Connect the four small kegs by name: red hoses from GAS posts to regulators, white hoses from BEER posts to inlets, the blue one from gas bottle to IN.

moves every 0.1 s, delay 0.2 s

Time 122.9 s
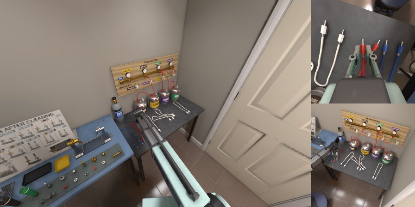C538 R479703397528594480444500417015e474647386 E496538

R498484504501492500500
R495469508502483500500
R493456511502475499500
R490443514502467497500
R489434517501463495500
R488428519501461494500
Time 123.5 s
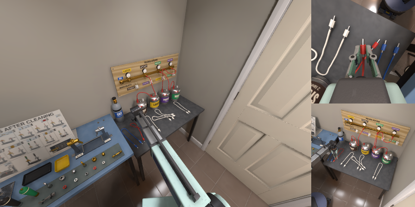C538 R478694399531594488459502409015e472639384 E496538

R488425520500460492500
R487423521500461491500
R487422522500462489500
R486421523499463487500
R487420523498464486500
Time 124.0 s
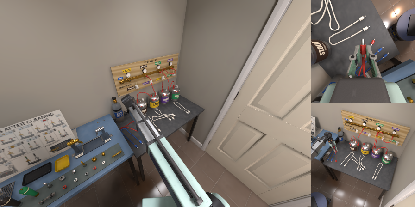C538 R472662407541591510517503401015e463614381 E496538

R486419524498465484500
R487420524498466483500
R488426523497466481500
R491435521497467479500
R496450517496467477500
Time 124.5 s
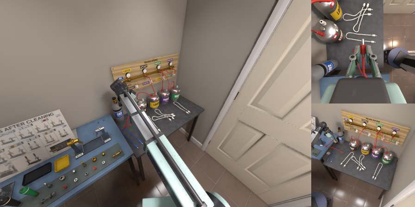C538 R466627417548582532565492425015e453587379 E496538

R501464514496468476500
R507479511496469474500
R510489509496470473500
R511495508495471471500
R511496508495472470500
